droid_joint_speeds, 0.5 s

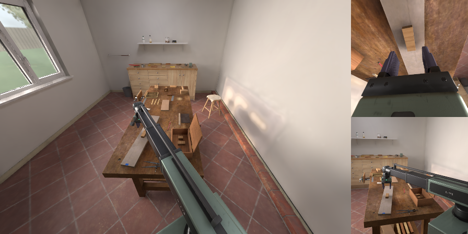R joints -1 185 185 0 -90 39, 820 15 119, 0 0 -100, 62 79 0, 55. Torso joints 692. Base. Camera 33 128 731, 72 -39 -57, -47 -88 0

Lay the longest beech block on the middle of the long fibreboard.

[0.00, 0.000, 0.000, 0.00, 0.00, 0.00, 0.41, 0.035, 0.000, 0.000, 0.000]
